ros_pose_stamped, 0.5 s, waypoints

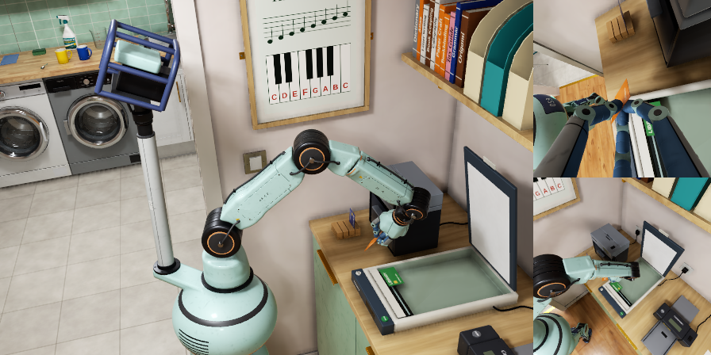R 343 -363 186, 24 53 -81, 3 -84 -54, 0, tips 0 -8 146, 6 5 146, -6 5 146. Camera -1024 -885 1303, 70 49 -51, 53 -85 -8
pose: {position: {x: 0.3428, y: -0.3629, z: 0.1863}, orientation: {x: -0.952, y: 0.018, z: -0.122, w: 0.279}}
gripper: {position: 0.0000}
thumb: {thumb_x: 0.0000, thumb_y: -0.0075, thumb_z: 0.1464}
index: {index_x: 0.0061, index_y: 0.0049, index_z: 0.1459}
middle: {middle_x: -0.0059, middle_y: 0.0048, middle_z: 0.1461}

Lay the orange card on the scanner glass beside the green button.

pose: {position: {x: 0.2676, y: -0.4690, z: 0.1463}, orientation: {x: -0.871, y: 0.228, z: -0.173, w: 0.399}}
thumb: {thumb_x: 0.0000, thumb_y: 0.0021, thumb_z: 0.1416}
index: {index_x: -0.0030, index_y: -0.0020, index_z: 0.1405}
middle: {middle_x: 0.0037, middle_y: -0.0023, middle_z: 0.1399}
